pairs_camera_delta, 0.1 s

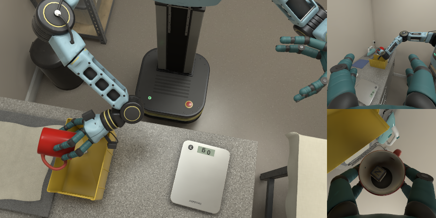R -285 97 858, -89 44 8, 16 49 -86, 68, tips 19 -41 131, 19 43 131, -19 41 131, -19 -40 131. L 296 -93 684, -98 20 1, -18 -92 34, 112, tips 19 66 131, 19 -66 131, -19 -66 131, -19 66 131. Camera 1057, 0 -30 -95

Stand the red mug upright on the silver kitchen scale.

R: position x=+2 y=+0 z=-3 rotation rx=-0.4 ry=+2.9 rz=-0.7 grip=-15 thumb thumb_x=+0 thumb_y=+22 thumb_z=-4 index index_x=+1 index_y=-32 index_z=-6 middle middle_x=+1 middle_y=-33 middle_z=-7 ring ring_x=+1 ring_y=+32 ring_z=-7 | L: position x=+0 y=+0 z=+0 rotation rx=-0.1 ry=+0.0 rz=+0.0
